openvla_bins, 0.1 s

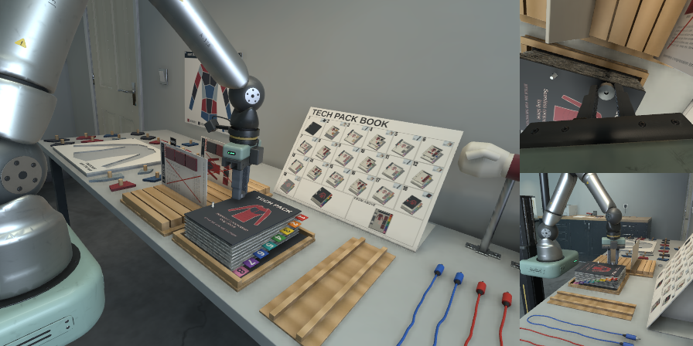R -47 44 675, -9 94 33, 36 -27 89, 25. Camera 349, 8 -94 -33

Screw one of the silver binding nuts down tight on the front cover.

128 128 128 124 170 142 1
